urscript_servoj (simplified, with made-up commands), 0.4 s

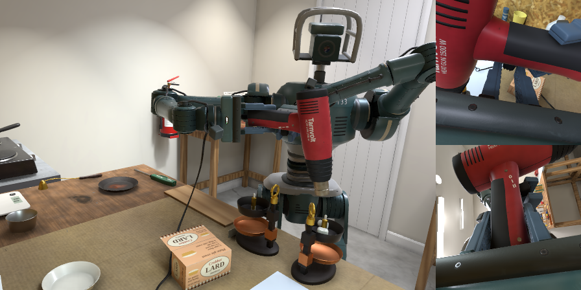R joints 99 73 -98 101 6 67 -2, 417 -193 1265, -8 100 5, 1 5 -100, 44. L joints 126 0 -104 115 -137 69 109, 429 -153 1228, 83 -44 -34, -47 -88 -1, 20. Torso joints 463. Base. Camera 1201 -262 1394, -97 -7 -25, -8 100 5
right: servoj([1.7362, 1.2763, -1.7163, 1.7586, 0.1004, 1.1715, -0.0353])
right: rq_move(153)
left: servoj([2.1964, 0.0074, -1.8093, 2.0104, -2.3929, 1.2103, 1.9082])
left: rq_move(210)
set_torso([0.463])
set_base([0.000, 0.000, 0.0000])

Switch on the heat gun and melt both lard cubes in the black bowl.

right: servoj([1.7234, 1.2747, -1.7116, 1.7642, 0.1241, 1.1639, -0.0666])
right: rq_move(176)
left: servoj([2.2240, 0.0557, -1.7766, 2.1267, -2.3469, 1.2573, 1.9491])
left: rq_move(211)
set_torso([0.464])
set_base([0.000, 0.000, -0.0001])
